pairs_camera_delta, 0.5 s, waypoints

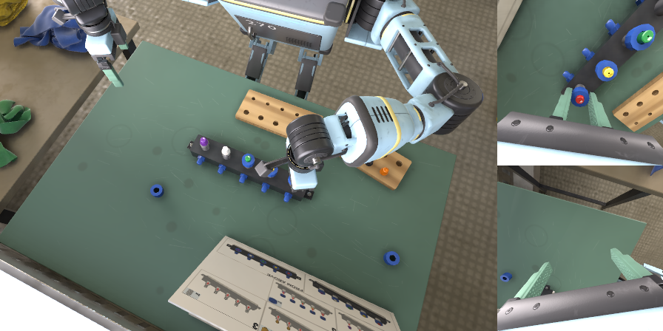R -328 -263 792, 2 37 93, -5 -93 37, 110. L 111 31 742, 2 36 93, -8 -93 36, 30. Base. Camera 1628, -1 -37 -93

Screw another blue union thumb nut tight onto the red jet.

R: position x=+0 y=+0 z=+0 | L: position x=+0 y=+1 z=+0 rotation rx=+0.8 ry=+20.8 rz=+53.1 grip=-9
